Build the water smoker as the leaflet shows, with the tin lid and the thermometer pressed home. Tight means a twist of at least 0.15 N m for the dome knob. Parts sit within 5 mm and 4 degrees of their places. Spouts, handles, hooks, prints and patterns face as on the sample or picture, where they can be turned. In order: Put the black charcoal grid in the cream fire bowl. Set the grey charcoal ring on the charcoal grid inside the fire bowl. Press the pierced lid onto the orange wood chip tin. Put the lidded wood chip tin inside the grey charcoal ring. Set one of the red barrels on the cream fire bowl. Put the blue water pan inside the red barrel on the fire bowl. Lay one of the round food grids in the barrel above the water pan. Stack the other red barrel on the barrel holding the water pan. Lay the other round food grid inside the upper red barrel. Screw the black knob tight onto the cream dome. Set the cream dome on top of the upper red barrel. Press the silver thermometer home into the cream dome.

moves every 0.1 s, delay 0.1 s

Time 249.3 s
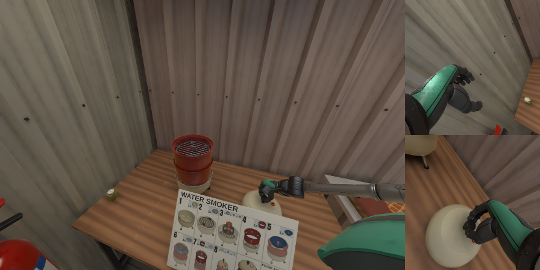C528 R582647362500600501485499599022t515528624i524564625m506565625r490543556l478542551e617543282 L376518322479592532549538421058t515490624i521417625m504417626r487416622l473414609e381544231 E477526

Rt504523492i498487496
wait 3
R499500500
hold
R499499500
hold
R500500500500504500500t502512497i498493498m500494498
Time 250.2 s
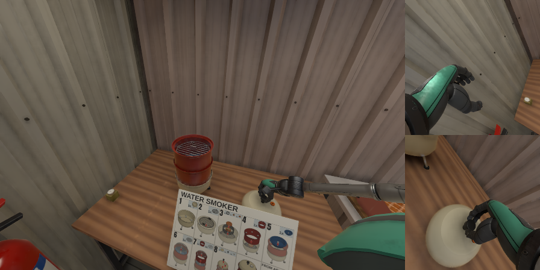C528 R582647362500600501485499599021t515528624i525564626m506565625r490543556l478542551e616543282 L376518322478592532549538422058t515490624i521417625m504417626r487416622l473414609e381544231 E477526

R500502500499512499500t500501500i500499500m500499500
R501503500498524499500t500501500i500499500m500499500
R501503500498537500500i500499500m500499500
R501502499499546500500t501502500i500499500
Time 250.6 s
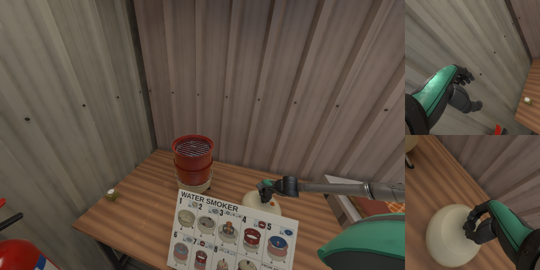C528 R582647363500600499511501599024t514526624i525564626m507566625r490543556l478542551e616544283 L376518322479592532549538422058t515490624i521417625m504417626r487416622l473414609e381544231 E477526

R501502499499549499500e484511523
R501502499499550499500
R501502499499550499500t501503499
R500502498499550499500i499499499
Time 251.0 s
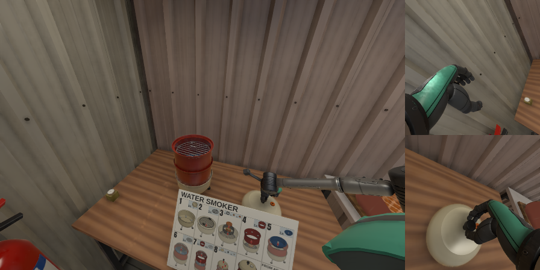C528 R582647363500600500574500568025t514526625i525564626m507566626r490543556l478542551e610549292 L376518322478592532549538422058t515490624i521417625m504417626r487416622l473414609e381544231 E477526

R500501498499549499500t502504499m500498499
R500501499498549500500t501503500i498496499r500497510l501497509
R500501499498549500500t501507499i498494499m499496499r500497509l501497508
R499501499498549499500t501514497i498491498m499493498r500499505l501499504
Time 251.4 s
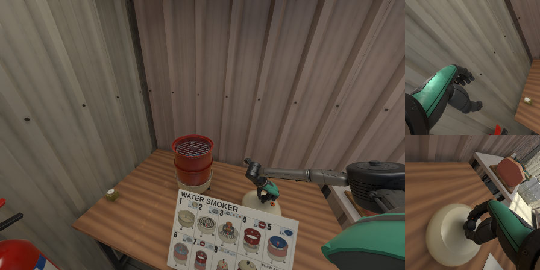C528 R583647363500600500600500500024t515526624i525565626m507566625r490541561l478539555e599555301 L376518322478592531549538422058t515490624i521417625m504417626r487416622l473414609e381544231 E477526

R499501499499549499500t501521494i498488497m499490497r500501497l501501498
R499501499499549500500t501518495i498489497m500492497r500500497
R500501500499549500500t501515496i498491498m500493498r500500497l501501498
R499501500499543500500t501507498i499496499m500497499r500501500
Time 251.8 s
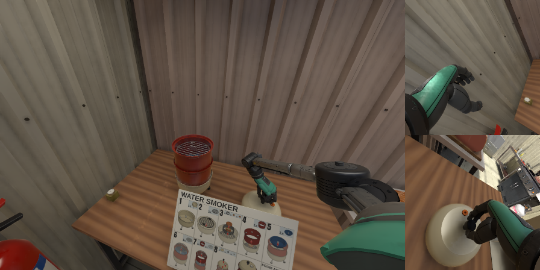C528 R583647363501600499574499433022t514527624i525563626m506565625r490541561l479540555e586561308 L376518322478592532549538422058t515490624i521417625m504417626r487416622l473414609e381544231 E477526

R499500500499532500500t501500500i500501500m499500500r500500502l500500501
R500501500500516500500t501499500m500501500r500500502
R500501500501497500500t501499500i500502500m500501500
R501500500501479501500t501498500i500502500m500502500
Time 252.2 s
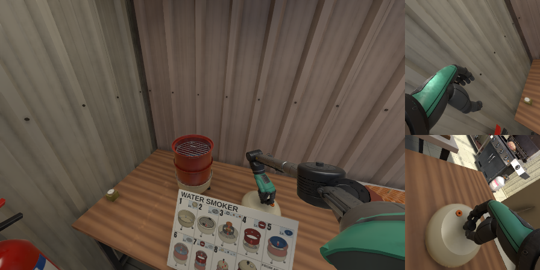C528 R583647363501600499544499410025t514526624i525565626m506567626r490541562l479540556e577564312 L376518322479592531549538422058t515490624i521417625m504417626r487416622l473414609e381544231 E477526

R501500501501463501500t500497500i500503500m500503500
R501500500501455500500t500493500i499510499m500508499r500500501l500500501e527486491
R501500499501453500500i499508499m500506499r500500502l500500502
R501499499501453500500t500497500l500499502
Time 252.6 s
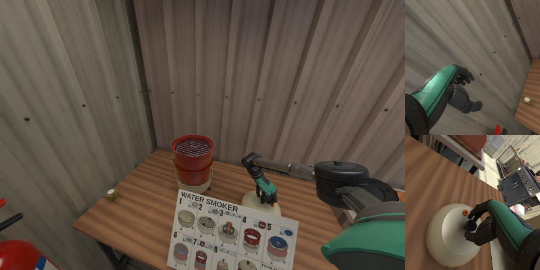C528 R583648363500600499589499455039t514520624i524574625m506574625r490541563l479540557e589559307 L376518322479592532549538421058t515490624i521417625m504417626r487416622l473414609e381545231 E477526

R500499500501453500500i500501500r500500502l500499502
R500500500500453500500
R500500500500454500500
R500500500501454500500r500499501
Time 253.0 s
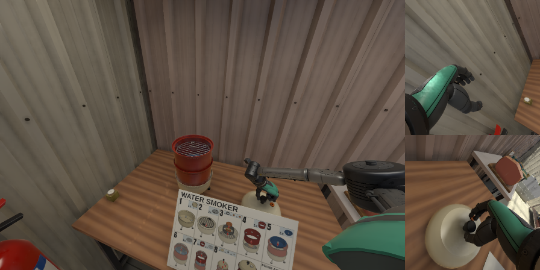C528 R583648363501600499599500516040t514519624i524575625m506575625r490541565l478539559e598555302 L376518322479592532549538421058t515490624i521417625m504417626r487416622l473414609e381545231 E477526

R500500499501453500500
R501500499501453501500
R501499500501454501500t501500500
R500499501501454501500t501501500m501501500
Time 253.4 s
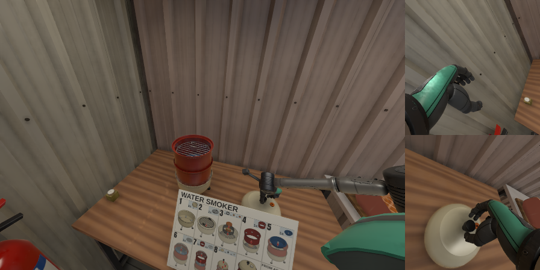C528 R582648363501600499565500576040t514519624i524575625m506575625r490540566l478539559e609550293 L376518322479592532549538421058t515490624i521417625m504417626r487416622l473414609e381545231 E477526

R500500500500453501500t501508499i499496500m500497500r500500499
R501500500500458500500t500502500i500498500m500499500r500500501
R502499501501468500500t500505499i500497500m500498500r500501500
R502499502501481501500t500498500i501500500r500500501
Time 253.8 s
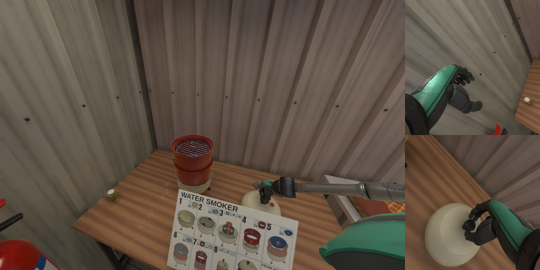C528 R582648362501600499506501600034t515523624i524572625m506573625r490540566l478539559e615545284 L376518322479592532549538421058t515490624i521417625m504417626r487416622l473414609e381545231 E477526

R501499501501492501500
hold
Ri499500500
hold
